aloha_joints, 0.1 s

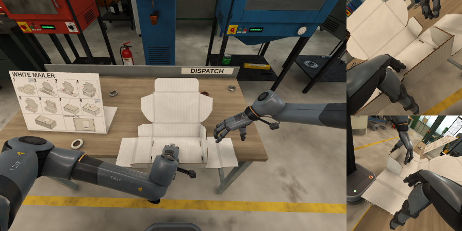R joints 69 70 -110 78 -26 54 75, 490 -260 866, -15 0 -99, 0 100 0, 96, tips 17 -13 122, 29 106 123, 6 107 124, -18 107 121. L joints 48 41 -99 119 4 -76 107, 395 -4 818, -2 -3 -100, -100 8 2, 96, tips 17 13 122, 28 -100 126, 6 -100 122, -17 -101 121. Torso joints 713. Base. Head 0 50. Camera 124 0 1464, 64 0 -76, 0 -100 0
[0.843, 0.713, -1.730, 2.081, 0.069, -1.332, 1.868, 1.00, 0.017, 0.013, 0.122, 0.028, -0.100, 0.126, 0.006, -0.100, 0.122, -0.017, -0.101, 0.121, 1.206, 1.227, -1.919, 1.356, -0.450, 0.947, 1.306, 1.00, 0.017, -0.013, 0.122, 0.029, 0.106, 0.123, 0.006, 0.107, 0.124, -0.018, 0.107, 0.121, 0.713, 0.000, 0.000, 0.000, 0.000, 0.872]

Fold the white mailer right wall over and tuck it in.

[0.846, 0.710, -1.720, 2.046, 0.140, -1.277, 1.838, 0.96, 0.017, 0.013, 0.122, 0.028, -0.098, 0.125, 0.006, -0.097, 0.125, -0.018, -0.097, 0.121, 1.206, 1.218, -1.919, 1.341, -0.446, 0.956, 1.305, 1.00, 0.017, -0.013, 0.121, 0.029, 0.106, 0.124, 0.006, 0.107, 0.125, -0.018, 0.107, 0.121, 0.712, 0.000, 0.000, 0.000, 0.001, 0.872]
